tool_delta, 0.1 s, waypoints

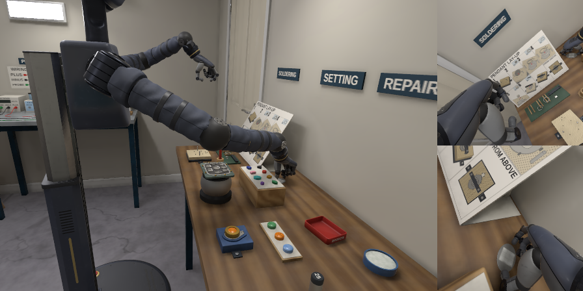R 276 460 980, 1 100 0, 65 -1 76, 37, tips 14 11 113, 15 82 115, 6 44 74, -10 40 66, -21 39 59. L -57 91 1307, 0 100 0, -99 0 -16, 19, tips 17 -23 106, 17 -70 107, 6 -43 74, -10 -40 66, -21 -39 60. Base. Camera 464, 1 31 95, 100 -3 0

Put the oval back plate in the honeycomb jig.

R500499505500500500481t501508499i501493498m501500494r500500494l501501496 L500498501499499499499t500499500i499500500m500500498r500500500l500500498 B500500500
